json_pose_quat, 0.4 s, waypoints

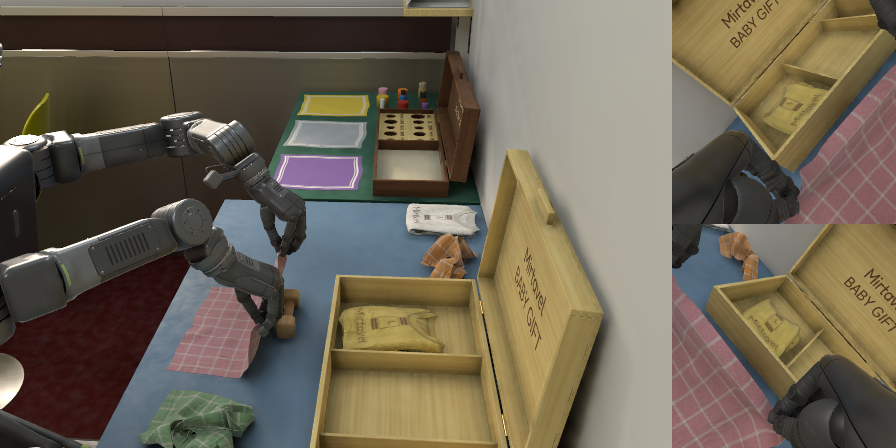R 594 -104 926, 0 0 -100, 95 30 0, 0, tips 13 46 123, 22 49 125, 3 49 126, -13 47 122, -27 49 110. L 596 125 927, 1 0 -100, -96 29 0, 0, tips 15 -39 125, 21 -48 125, 6 -53 127, -13 -47 122, -28 -49 109. Base. Camera 800 -956 1561, -8 88 -47, 100 9 -1
{"right": {"position": [0.594, -0.104, 0.926], "rotation": [0.001, -0.590, -0.807, 0.000], "gripper": 0.000, "thumb": [0.013, 0.046, 0.123], "index": [0.022, 0.049, 0.125], "middle": [0.003, 0.049, 0.126], "ring": [-0.013, 0.047, 0.122], "little": [-0.027, 0.049, 0.110]}, "left": {"position": [0.596, 0.125, 0.927], "rotation": [0.002, -0.594, 0.805, -0.002], "gripper": 0.000, "thumb": [0.015, -0.039, 0.125], "index": [0.021, -0.048, 0.125], "middle": [0.006, -0.053, 0.127], "ring": [-0.013, -0.047, 0.122], "little": [-0.028, -0.049, 0.109]}, "base": [0.000, 0.000, 0.000]}

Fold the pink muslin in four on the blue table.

{"right": {"position": [0.555, -0.093, 0.925], "rotation": [0.000, -0.590, -0.807, 0.001], "thumb": [0.019, 0.076, 0.108], "index": [0.019, 0.032, 0.117], "middle": [0.005, 0.037, 0.121], "ring": [-0.013, 0.046, 0.122], "little": [-0.027, 0.050, 0.110]}, "left": {"position": [0.567, 0.134, 0.926], "thumb": [0.019, -0.074, 0.107], "index": [0.019, -0.030, 0.116], "middle": [0.005, -0.041, 0.121], "ring": [-0.013, -0.048, 0.122], "little": [-0.027, -0.049, 0.109]}}
